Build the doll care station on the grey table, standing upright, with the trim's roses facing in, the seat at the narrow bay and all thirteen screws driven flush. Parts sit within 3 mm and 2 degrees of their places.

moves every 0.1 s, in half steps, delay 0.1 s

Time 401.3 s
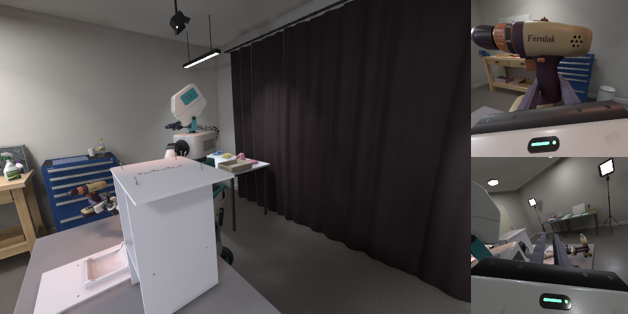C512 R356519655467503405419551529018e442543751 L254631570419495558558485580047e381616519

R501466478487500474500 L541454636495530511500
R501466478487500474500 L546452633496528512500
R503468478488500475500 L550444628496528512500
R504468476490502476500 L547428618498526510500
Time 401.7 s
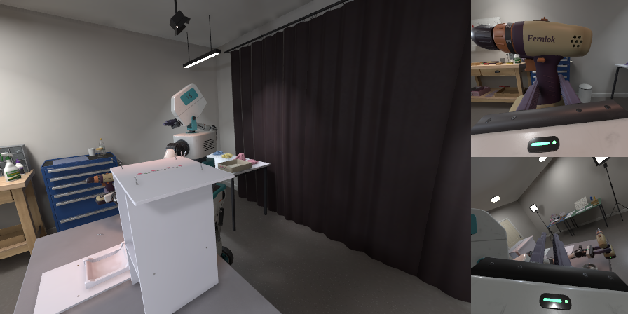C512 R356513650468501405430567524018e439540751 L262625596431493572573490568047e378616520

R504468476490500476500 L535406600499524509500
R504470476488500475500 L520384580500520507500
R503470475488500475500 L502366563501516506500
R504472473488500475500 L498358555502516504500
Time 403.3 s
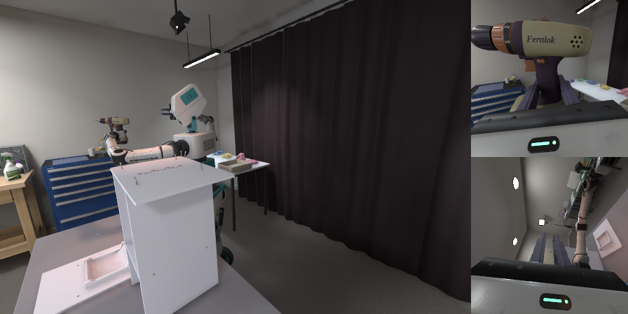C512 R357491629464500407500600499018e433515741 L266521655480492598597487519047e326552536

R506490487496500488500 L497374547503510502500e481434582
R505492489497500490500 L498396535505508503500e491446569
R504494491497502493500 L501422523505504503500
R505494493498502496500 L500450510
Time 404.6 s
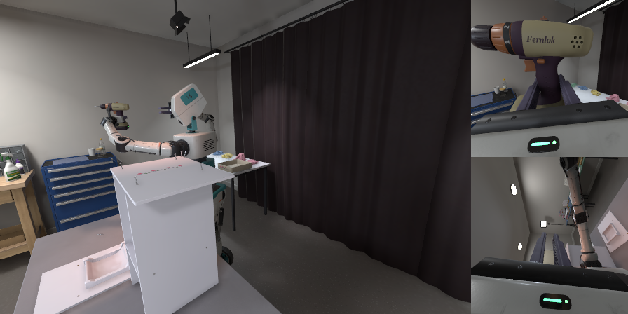C512 R357489626464500407510599496018e434512739 L266500664488490599599487511047e324540551

L508488499499500504500
hold
hold
hold
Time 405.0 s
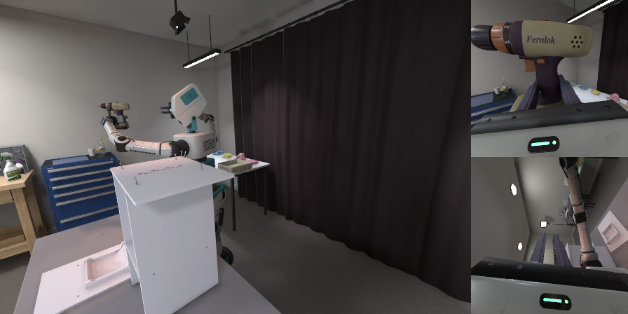C512 R358489626464500407510599496018e434512739 L266500664488490599599488511047e324539551

B498500499
B493500498
B486500497
B479500495
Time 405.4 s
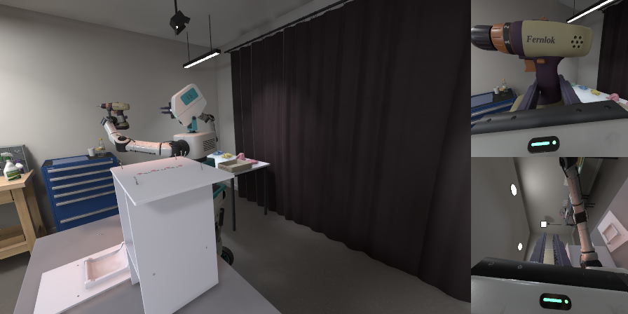C512 R359489626463500407510599496018e437512738 L267500664488491599599487510047e326539551

B473500494
B467500492
B462500491
B457501489
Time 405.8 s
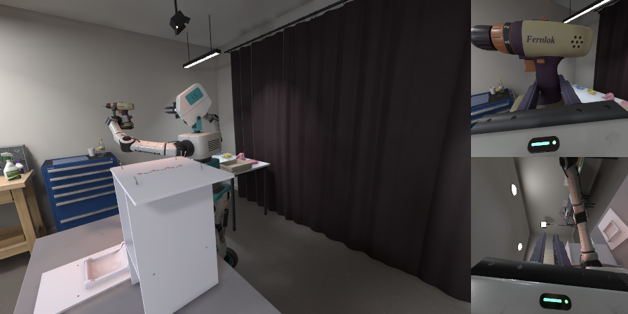C512 R370489623462500408510599496018e448512734 L279500663490490599599488509047e334539549

L507490497 B452501488
B447501487
B442500486
B438501485
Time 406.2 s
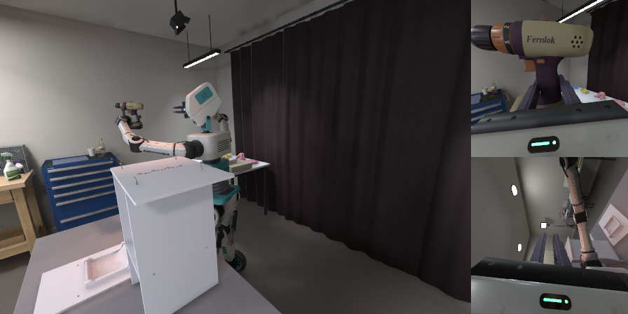C512 R389489617458500409510599496018e472512726 L300500660494490599599488505047e351540544

B436501484
B433501484
B431501484
B429501483
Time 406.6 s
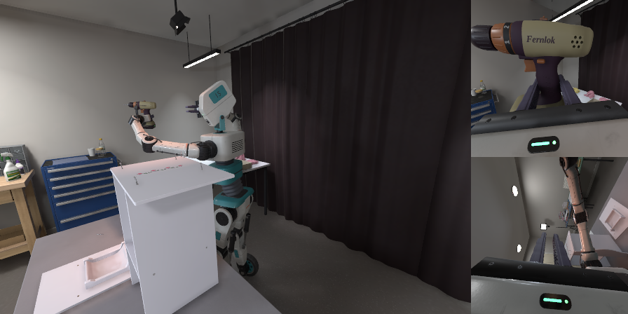C512 R416489608454500411509599495018e503512713 L328500656498490600599488500047e374540537

B429501482
B428501482
B428501482
B429501483
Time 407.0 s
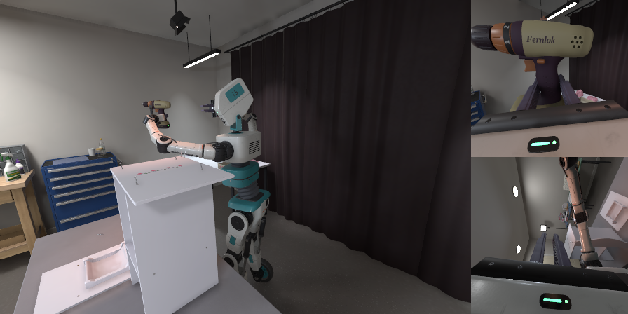C512 R448489596449500414509599495018e546512692 L364500648504490599599488494047e405540526

B431501483
B432501484
B434501484
B438501485
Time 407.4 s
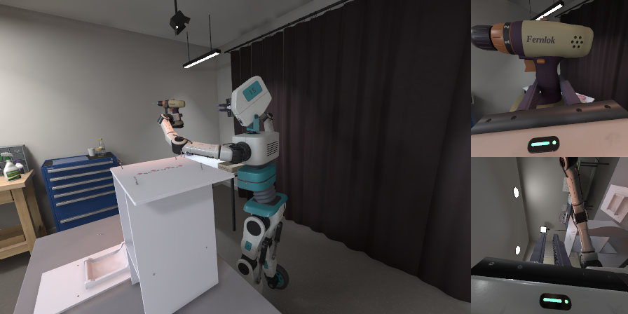C512 R475489583444500417509599494018e578512675 L394500640510490599599488489047e429540516

B442501485
R500500500 B446501486
B450501488
B454500489
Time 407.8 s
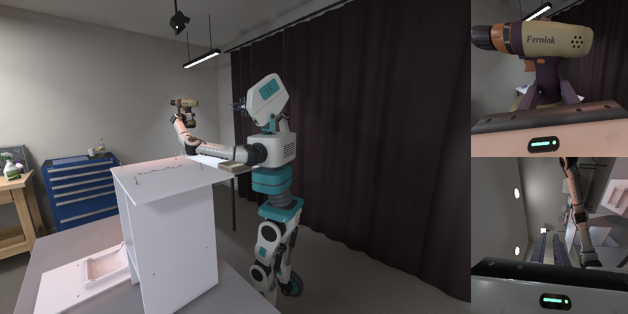C512 R497489571441500419508599494018e603512659 L418500632514490599598488485047e447540507

B460500490
B466500492
L500494500501500503500 B472500493
B477500495
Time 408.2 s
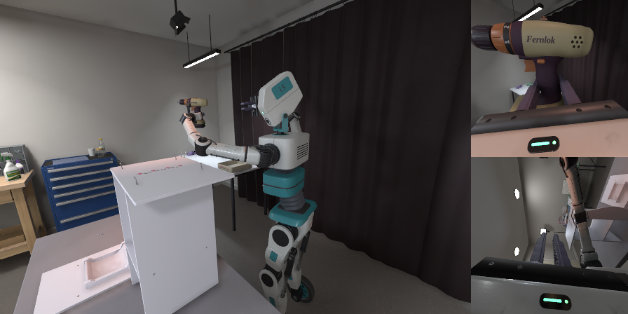C512 R511489564439500421508599494018e615512651 L434499626516490598598488482047e456539502

L503492499 B484501496
B490500498
hold
B499500505
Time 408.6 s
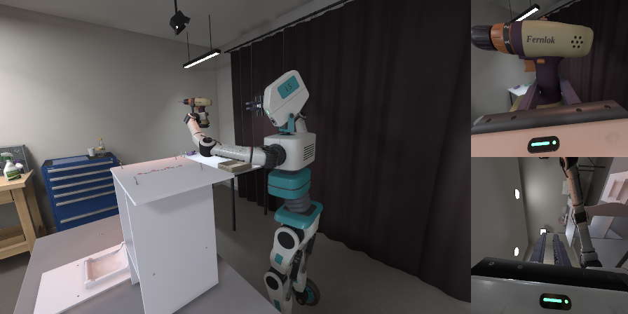C512 R517489560438500422508599494018e623512646 L441499623518490598597488481047e462540498

B498500514
B495500524
L503488491 B492500533
B491500541
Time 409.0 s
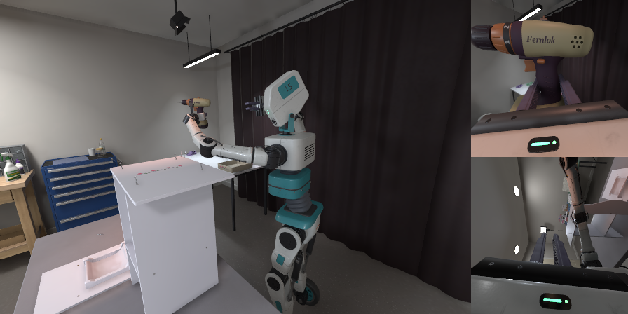C512 R516489557441500419509599494018e619512646 L437500617514490599598488485047e464540493

L504490495 B489500549
L502492496 B488499556
R504498495 B487499562
R505498496 B486499568
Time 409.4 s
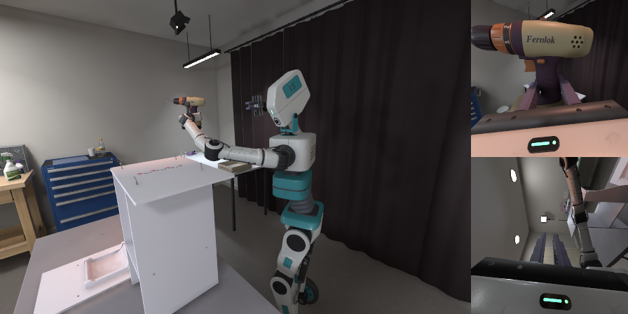C512 R516489542455500410509599496018e600512647 L428500587497490599599488502047e478540467

B484499573
B484499576
L507490498 B483499579
B483499580
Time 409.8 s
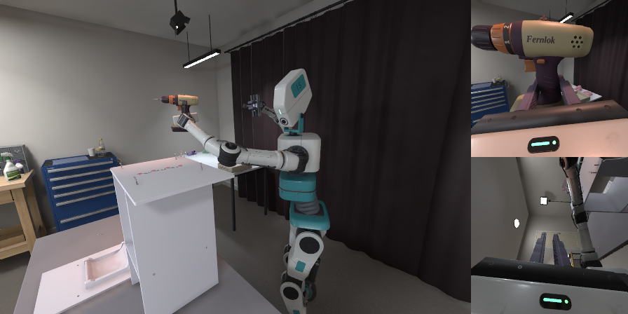C512 R520489525474500404510599497018e583512645 L424500552477490597597488521047e494540446

B483499580
B483499579
B484498578
B485498575
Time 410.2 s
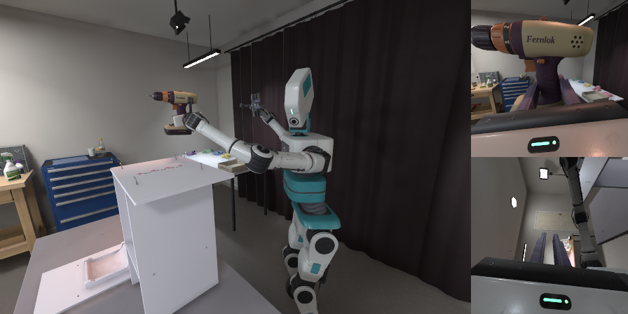C512 R528489505498500400510599500018e561512637 L429500507454490588589488544047e523540422

B485499570
L505492504499500503500 B486500565
B487500559
L503490503 B489499552
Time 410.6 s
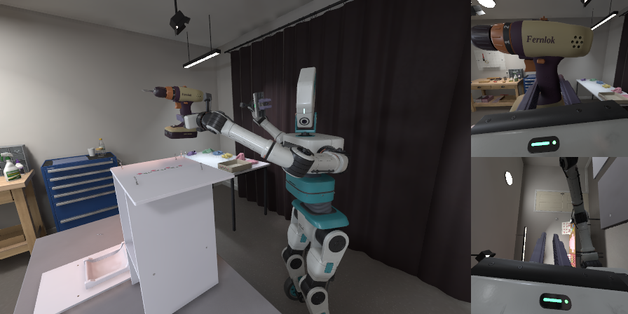C512 R542489488522500402510599503018e539512623 L445500467435490575576488564047e559540405

L502492506499500503500 B491499544
B493500536
B494500528
L502492501 B496500519
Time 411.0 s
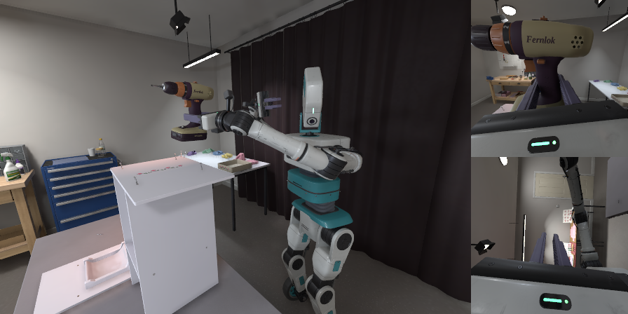C512 R550489480534500406510599504018e531512615 L456500448425490566567488574047e576540401

B498500510
R501500506 L500492508 B502500503
B511500501
B522500502
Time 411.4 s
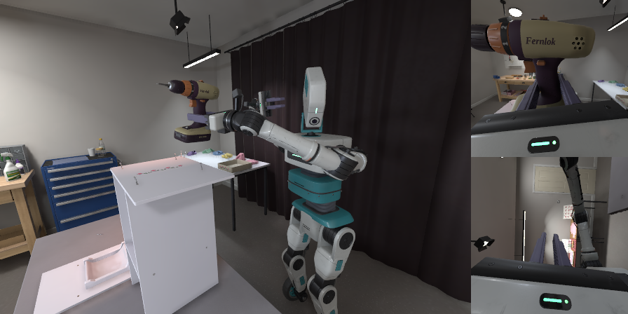C512 R551489479537500407509599504018e528512613 L458499444424489564565488575047e576540400

B532500504
L497498496 B541500505
B550500506
R500498502 B557500506
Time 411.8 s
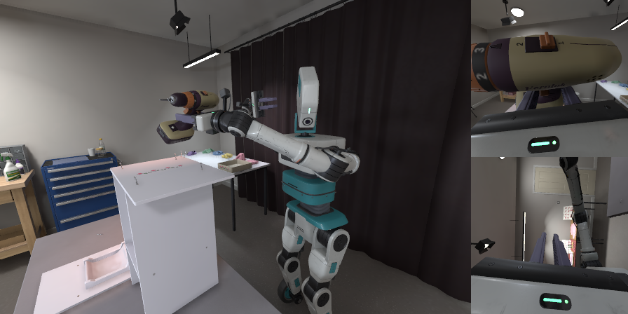C512 R538489473538500407509599504018e511512606 L445499436422488562563488577047e562541393

B561501507
B564501508
B566500508
B566500508
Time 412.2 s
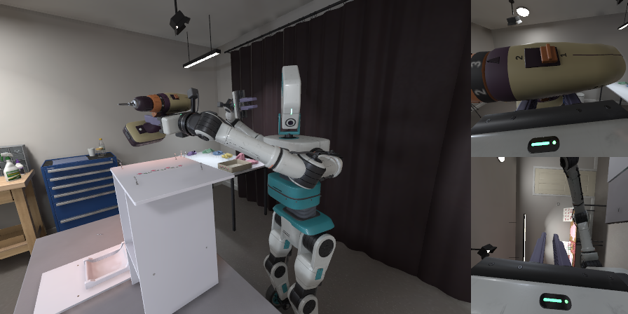C512 R516489462540500408510599504018e491512596 L424500424422489561562488577047e545540385

L503494506496500499500 B563501508
B559501507
B554500506
B547500505
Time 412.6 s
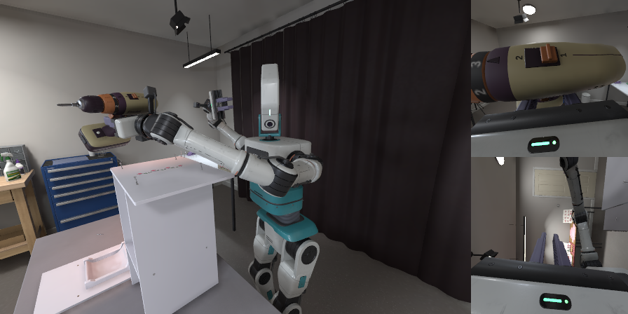C512 R491489449542500409510599505018e463512582 L400500409420490559560487579047e522540372

L505490505 B539500505
B529500504
B519500502
B508500501
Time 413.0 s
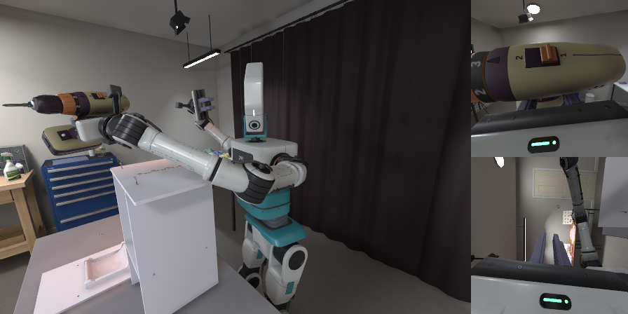C512 R475489440543500410510599505018e444512573 L385500398419490558559487580047e506540364

L507490505496500501500
L507490505
L506490503
hold
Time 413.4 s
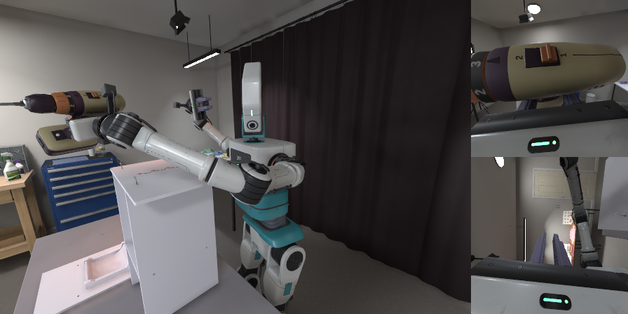C512 R475489440544500410509599505018e443512572 L385500398419490558559488580047e506540364

hold
hold
hold
E496500
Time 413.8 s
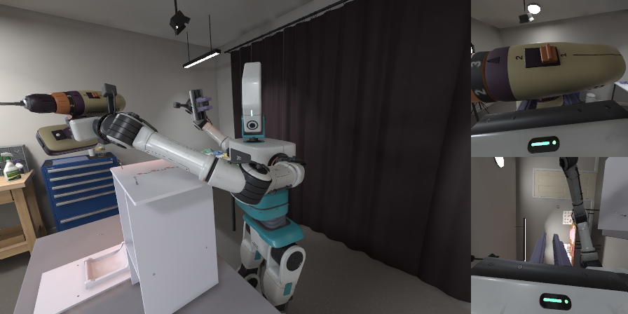C512 R474489440543500410509599505018e443512573 L384500398419490558559488580047e506540364

L502494502 E476502
E445505
E411508
E384510
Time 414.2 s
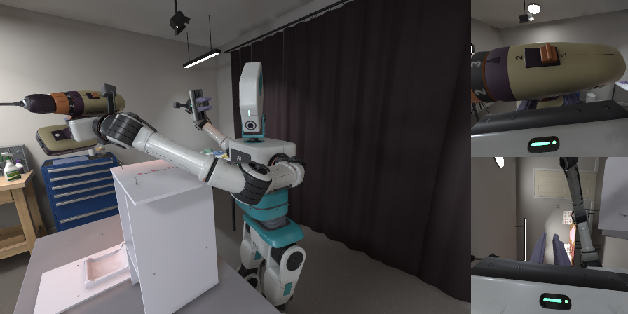C512 R474489440543500410509599505018e443512573 L384500398419490558559488580047e506540364

E367512
E365512
E377511
E403509
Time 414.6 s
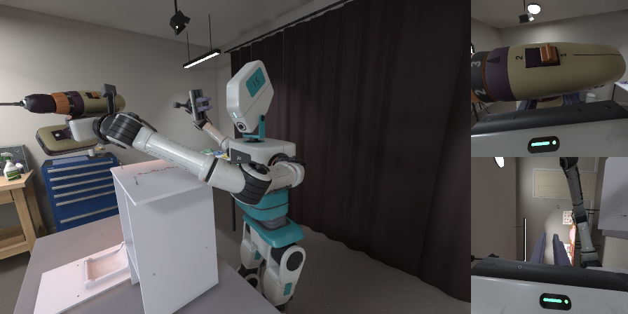C512 R474489440543500410509599505018e443512573 L384500398419490558559488580047e506540364

E438505
hold
hold
hold
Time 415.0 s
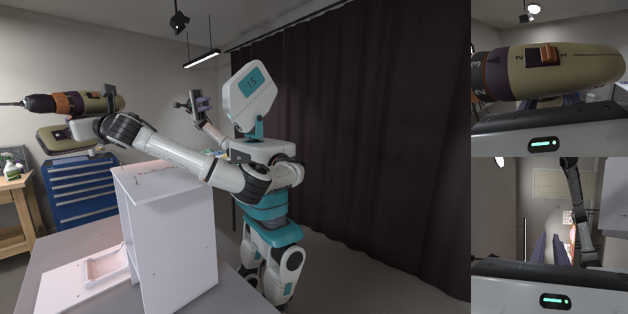C512 R474489440543500410509599505018e443512573 L384500398419490558559488580047e506540364

hold
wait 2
R503502504500500500540 L539486515505506494500
R502504505500500500540 L576480526514510485500
R504504506499500502540 L609474538522516477500
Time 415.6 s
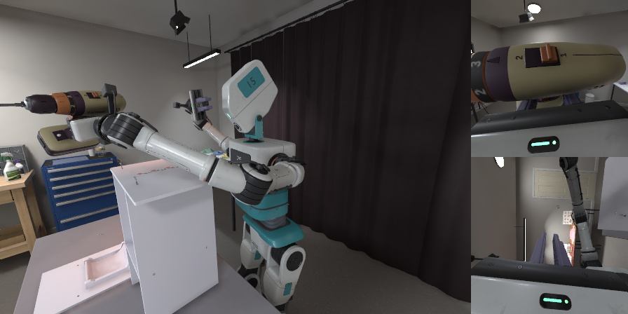C512 R474489440543500410510599505018e443512573 L389499400421490560561482577047e512539360

R503504508499500502540 L626474544527520473500
R498504508500500500540 L628476547528522469500
R496506507500500500540 L628476547527522467500
R496506507500500500534 L628478547527522464500e587488482
